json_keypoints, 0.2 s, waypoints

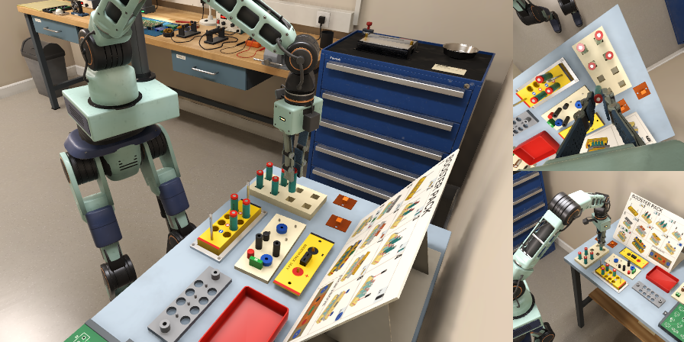R 554 213 974, 2 1 -100, -2 100 1, 17. Base. Camera 1076 -354 1488, -63 54 -56, 64 77 3
{"arm": {"points": [552.3, 211.4, 1094.2, 554.5, 194.3, 974.0, 553.8, 230.9, 974.4]}, "base": [0.0, 0.0, 0.000]}

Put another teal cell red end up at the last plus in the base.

{"arm": {"points": [540.6, 161.2, 1109.9, 542.3, 146.9, 989.9, 541.5, 175.7, 989.9]}}
